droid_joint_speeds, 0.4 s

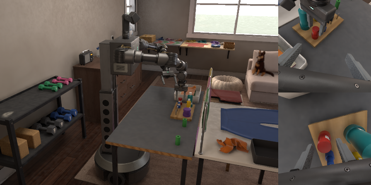R joints 87 -6 -117 70 -64 6 86, 537 -4 86, 0 0 -100, 99 -14 0, 55. L joints 69 53 -99 130 -22 -23 75, 434 113 179, 32 -71 -63, -91 -41 0, 107. Torso joints 788. Base. Camera 525 -2008 906, -16 92 -36, 98 18 1

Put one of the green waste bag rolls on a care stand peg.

[0.07, 0.02, 0.05, 0.07, -0.05, 0.02, 0.03, 0.50, 0.00, 0.00, 0.00, 0.00, 0.00, 0.00, 0.00, 0.02, 0.000, 0.000, 0.000, 0.000]
